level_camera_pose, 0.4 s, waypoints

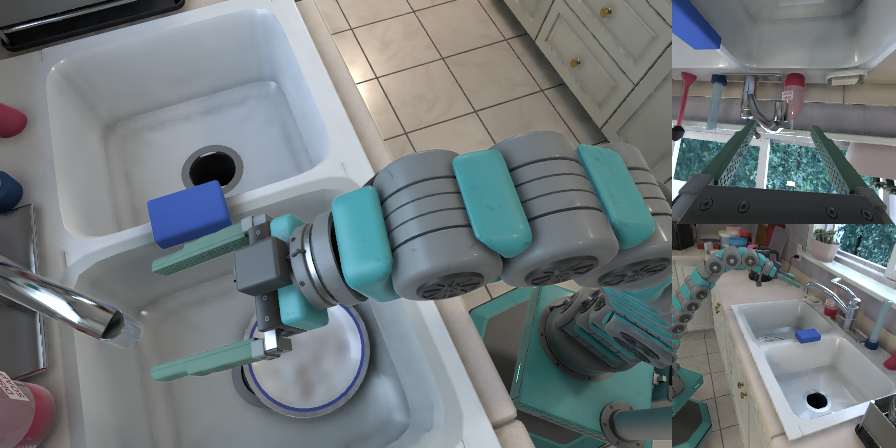R -148 383 96, -89 42 -15, 16 0 -99, 80. Camera 1496, -2 90 43, 100 2 0
R463596274411542485516500401080

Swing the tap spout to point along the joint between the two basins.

R457600274
